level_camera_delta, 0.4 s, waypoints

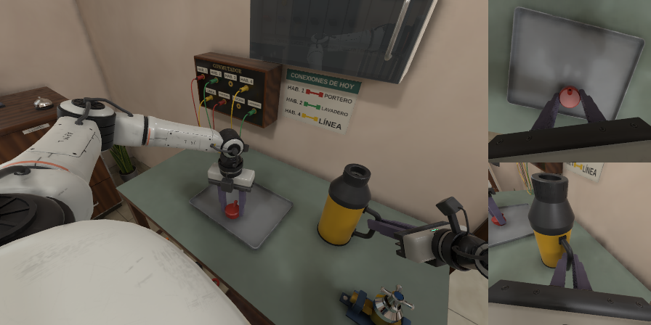R 351 485 370, -20 61 77, 97 1 24, 14. L -37 565 490, 0 100 1, 96 0 -30, 50. Base. Head 48 37. Camera 598, 0 60 80, 100 0 0

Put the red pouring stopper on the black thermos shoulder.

R500500500499500499486 L500487500500498500490 B500500500
